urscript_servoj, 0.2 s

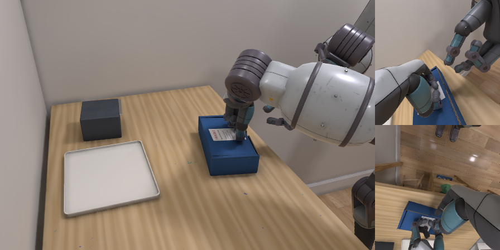R joints 18 20 -35 129 -4 -94 -117, 546 -106 908, 91 -25 -32, -24 32 -92, 3, tips 21 41 153, 24 75 155, 9 54 93. L joints 57 13 -53 80 73 -77 -57, 638 -126 851, 0 -2 -100, 23 97 -2, 0, tips 24 -46 133, 27 -71 134, 8 -54 93. Torso joints 542. Base. Camera 1017 542 1321, -29 -81 -50, -94 33 1
servoj([0.3182, 0.3418, -0.6187, 2.2505, -0.0634, -1.6320, -2.0382]) # right
rq_move(248) # right
set_thumb([0.021, 0.041, 0.153]) # right
set_index([0.024, 0.075, 0.155]) # right
set_middle([0.009, 0.054, 0.093]) # right
servoj([0.9912, 0.2322, -0.9267, 1.3956, 1.2680, -1.3454, -0.9974]) # left
rq_move(255) # left
set_thumb([0.024, -0.046, 0.133]) # left
set_index([0.027, -0.071, 0.134]) # left
set_middle([0.008, -0.054, 0.093]) # left
set_torso([0.542])
set_base([0.000, 0.000, 0.0000])

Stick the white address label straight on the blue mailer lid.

servoj([0.3190, 0.3416, -0.6181, 2.2485, -0.0619, -1.6315, -2.0385]) # right
servoj([0.9897, 0.2302, -0.9282, 1.3844, 1.2675, -1.3425, -1.0056]) # left
set_thumb([0.024, -0.047, 0.133]) # left
set_index([0.027, -0.070, 0.135]) # left
set_base([0.000, 0.000, 0.0001])
